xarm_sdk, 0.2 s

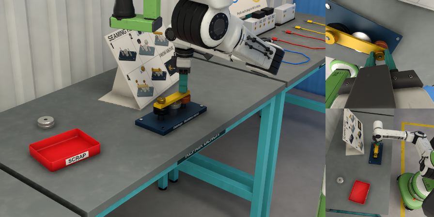R 512 -466 100, 0 0 -100, 27 -96 0, 29. Base. Camera 28 1107 797, 30 -85 -43, -94 -34 1
arm.set_servo_cartesian([512.3, -466.4, 99.7, -179.8, -0.3, 15.4])
arm.set_gripper_position(262)
base.move(0.0, 0.0, 0.0)

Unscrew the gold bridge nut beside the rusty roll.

arm.set_servo_cartesian([511.6, -467.0, 99.4, -180.3, 0.2, 42.9])
arm.set_gripper_position(183)
base.move(-0.1, 0.0, 0.0)
